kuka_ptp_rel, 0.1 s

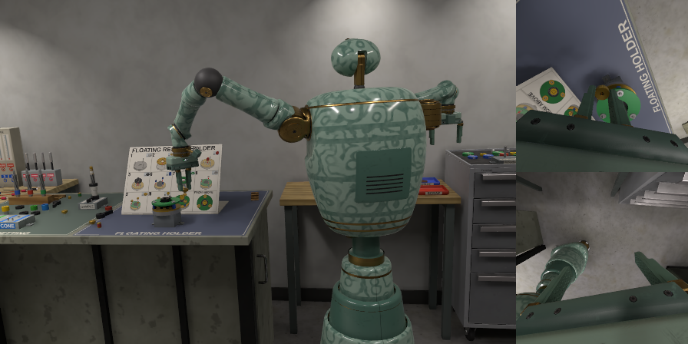R joints 92 -13 75 117 38 132 27, 320 -477 224, 0 0 -100, 0 -100 0, 110. L joints 27 126 -64 104 137 -60 23, 207 627 145, -1 0 -100, -50 87 0, 24. Torso joints 383. Base. Camera -1421 539 511, 97 -12 -20, -13 -99 -6

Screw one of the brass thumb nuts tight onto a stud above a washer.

L: PTP_REL {A1 -1.65, A2 -0.26, A3 1.44, A4 -1.70, A5 1.24, A6 -0.38, A7 3.40}
L: GRIP(0.0)
